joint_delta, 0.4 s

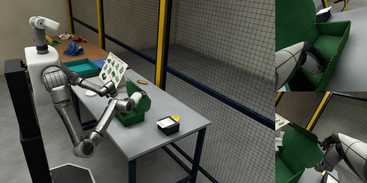R joints 6 28 -20 124 27 -38 11, 601 -152 234, 50 42 -75, 68 35 65, 66, tips 12 11 134, 25 98 136, 6 90 136, -11 91 132. L joints 27 32 -57 104 27 -60 38, 546 66 19, -15 -7 -99, -86 51 9, 16, tips 16 -34 135, 26 -67 135, 7 -65 134, -11 -43 72. Torso joints 821. Base. Camera -29 -1387 1063, 39 79 -48, 90 -44 2

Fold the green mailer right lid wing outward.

R584617478418735454520495t500501500i500495500m500499500r500499500 L500498497486509508494515t500500500i500500501m501472508r500500500 T499 B500500500
